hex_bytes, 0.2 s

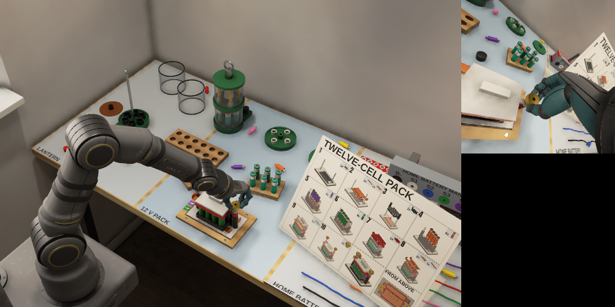R 19 1105 947, 0 100 0, 85 0 53, 17, tips 13 23 104, 20 54 105, 5 51 104. Base. Camera 2029, 0 69 72, 100 0 0

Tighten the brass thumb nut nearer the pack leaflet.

801801807800803826F85800800800800800800800800800800800800
